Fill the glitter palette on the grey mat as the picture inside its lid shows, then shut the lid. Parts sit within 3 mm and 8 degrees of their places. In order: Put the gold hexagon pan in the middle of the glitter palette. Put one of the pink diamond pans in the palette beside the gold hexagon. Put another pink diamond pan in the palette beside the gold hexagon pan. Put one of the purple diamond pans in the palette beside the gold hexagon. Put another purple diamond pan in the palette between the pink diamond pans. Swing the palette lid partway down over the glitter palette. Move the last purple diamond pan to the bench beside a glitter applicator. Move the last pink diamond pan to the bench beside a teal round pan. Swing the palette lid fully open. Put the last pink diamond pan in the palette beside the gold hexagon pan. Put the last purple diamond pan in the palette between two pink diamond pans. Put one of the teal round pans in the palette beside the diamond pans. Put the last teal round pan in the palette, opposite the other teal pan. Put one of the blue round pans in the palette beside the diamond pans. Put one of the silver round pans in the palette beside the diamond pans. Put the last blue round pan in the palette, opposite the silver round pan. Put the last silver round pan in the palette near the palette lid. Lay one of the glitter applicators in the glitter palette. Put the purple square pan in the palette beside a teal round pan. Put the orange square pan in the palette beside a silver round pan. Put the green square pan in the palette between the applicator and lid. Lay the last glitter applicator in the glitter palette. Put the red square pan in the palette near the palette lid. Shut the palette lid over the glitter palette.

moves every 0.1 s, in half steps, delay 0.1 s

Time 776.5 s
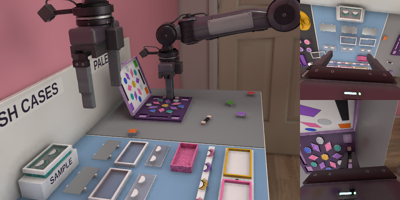C520 R510597510500600500528500596015e591527473 L474550391500600500529500596110e499452328

hold
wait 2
R502488500
R506478497
R527482476500502500500
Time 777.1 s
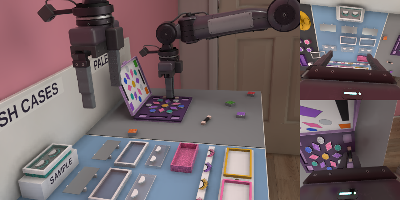C520 R511595510500600500528500596015e591527473 L474550391500600500529500596110e499452328

R554490452500504500519
R580492431500506500500
R594492419
R600494414500504500500
